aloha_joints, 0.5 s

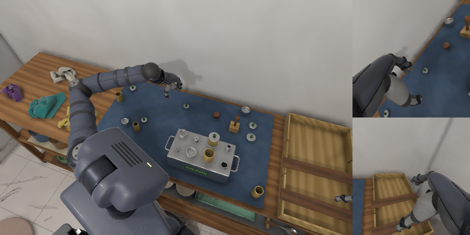R joints 15 91 10 102 90 -57 35, 532 -463 389, 35 32 -88, 93 -27 27, 96, tips 15 -12 123, 24 105 124, 6 106 125, -10 40 66, -21 39 59. L joints 88 63 -74 112 67 -80 48, 551 278 270, 0 1 -100, -100 1 0, 59, tips 15 -9 124, 24 -84 125, 6 -84 125, -10 -40 66, -21 -39 59. Torso joints 706. Base. Camera 33 -200 1029, 44 39 -81, 65 -76 -1
[1.544, 1.094, -1.285, 1.955, 1.172, -1.390, 0.844, 0.62, 0.015, -0.009, 0.124, 0.024, -0.084, 0.125, 0.006, -0.084, 0.125, -0.010, -0.040, 0.066, -0.021, -0.039, 0.059, 0.257, 1.584, 0.177, 1.777, 1.564, -1.003, 0.610, 1.00, 0.015, -0.012, 0.123, 0.024, 0.105, 0.124, 0.006, 0.106, 0.125, -0.010, 0.040, 0.066, -0.021, 0.039, 0.059, 0.706, 0.000, 0.000, 0.000]

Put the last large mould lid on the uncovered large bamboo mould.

[1.545, 1.095, -1.285, 1.955, 1.173, -1.391, 0.844, 0.62, 0.015, -0.009, 0.124, 0.024, -0.084, 0.125, 0.006, -0.084, 0.125, -0.010, -0.040, 0.066, -0.021, -0.039, 0.059, 0.642, 1.171, -0.148, 1.564, 1.370, -1.098, 0.564, 1.00, 0.015, -0.012, 0.123, 0.024, 0.106, 0.124, 0.005, 0.106, 0.125, -0.010, 0.040, 0.066, -0.021, 0.040, 0.059, 0.706, 0.000, 0.000, 0.000]
